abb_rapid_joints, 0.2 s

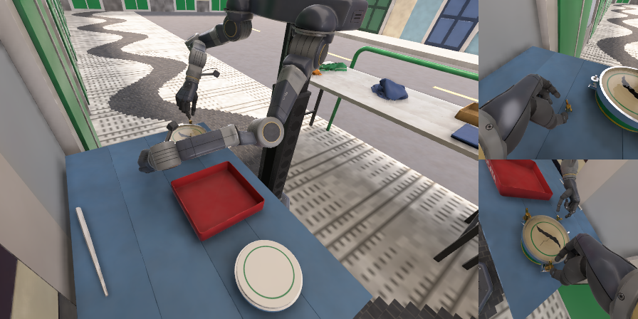R joints 67 65 -110 127 39 -58 33, 369 -113 104, 0 0 -100, 80 60 0, 6, tips 15 31 124, 15 62 125, 7 43 74, -10 40 66, -22 39 60. L joints 19 51 -43 40 82 -75 -36, 571 73 44, -42 -40 -82, -69 72 0, 21, tips 15 -22 124, 15 -74 125, 6 -43 74, -10 -40 66, -22 -39 59. Torso joints 650. Base. Camera 690 717 577, -46 -62 -64, -84 54 7
T_ROB_R: MoveAbsJ [67.3,64.8,-109.9,126.9,39.3,-58.1,32.8], vmax, fine, tool0;
T_ROB_R: g_MoveTo 6.4;
T_ROB_R: Set_thumb [15.1,31.2,124.3];
T_ROB_R: Set_index [15.4,61.7,125.2];
T_ROB_R: Set_middle [6.5,43.4,74.1];
T_ROB_R: Set_ring [-9.9,40.3,66.2];
T_ROB_R: Set_little [-21.6,39.0,59.7];
T_ROB_L: MoveAbsJ [19.0,51.5,-43.4,40.3,82.1,-75.4,-35.7], vmax, fine, tool0;
T_ROB_L: g_MoveTo 21.1;
T_ROB_L: Set_thumb [14.9,-22.4,124.4];
T_ROB_L: Set_index [15.3,-73.8,125.2];
T_ROB_L: Set_middle [6.0,-43.1,73.7];
T_ROB_L: Set_ring [-9.9,-40.3,65.6];
T_ROB_L: Set_little [-21.6,-39.2,59.0];
Set_torso [649.8];
Set_base [0.0,0.0,0.0];

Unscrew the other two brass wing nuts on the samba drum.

T_ROB_R: MoveAbsJ [67.3,64.7,-110.0,126.8,39.3,-58.0,32.8], vmax, fine, tool0;
T_ROB_R: Set_thumb [14.4,31.2,124.2];
T_ROB_R: Set_index [15.1,62.2,125.3];
T_ROB_R: Set_middle [6.5,43.3,74.1];
T_ROB_R: Set_ring [-9.9,40.3,66.3];
T_ROB_R: Set_little [-21.4,39.0,59.8];
T_ROB_L: MoveAbsJ [22.3,50.0,-46.5,52.1,75.9,-73.5,-29.8], vmax, fine, tool0;
T_ROB_L: g_MoveTo 21.7;
T_ROB_L: Set_thumb [14.9,-21.1,124.4];
T_ROB_L: Set_index [15.3,-73.6,125.2];
T_ROB_L: Set_middle [6.0,-43.2,74.1];
T_ROB_L: Set_ring [-9.9,-40.3,66.0];
T_ROB_L: Set_little [-21.4,-39.2,59.2];
Set_base [-0.1,-0.1,0.0];
